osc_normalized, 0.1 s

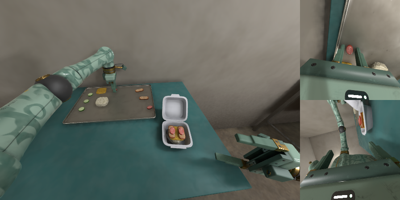R 417 -158 101, -3 100 1, 0 1 -100, 110. L 684 410 16, -1 1 -100, -89 -46 0, 33. Base. Head 17 41. Camera 232 25 399, 72 22 -66, 30 -96 0

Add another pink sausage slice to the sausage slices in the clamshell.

[0.000, 0.000, 0.000, 0.000, 0.000, 0.000, -1.00, 0.000, 0.000, 0.000, 0.000, 0.000, 0.000, 0.40, 0.000, 0.000, 0.000, 0.000, 0.000]
